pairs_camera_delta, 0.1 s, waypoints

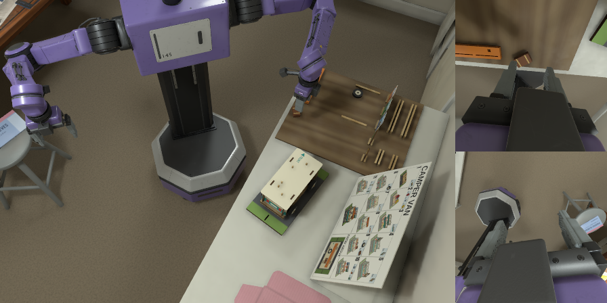R -540 -48 1269, 3 49 87, -96 25 -11, 94. L 275 -179 1457, 2 50 86, -53 74 -41, 50. Base. Camera 1298, -3 -49 -87

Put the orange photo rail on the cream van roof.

R: position x=-1 y=+0 z=+1 | L: position x=+57 y=-53 z=+38 rotation rx=-0.6 ry=-20.4 rz=-36.2 | base forward=-1 left=+0 turn_left=+0.0
